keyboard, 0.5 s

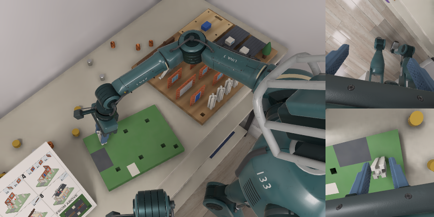R -213 1042 553, -23 97 -13, -50 0 87, 34. L -20 852 188, 0 100 0, 18 0 98, 110. Base. Camera 1114, 0 84 54, 100 0 0

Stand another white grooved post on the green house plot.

R> d8 r46 w3 e2 l1
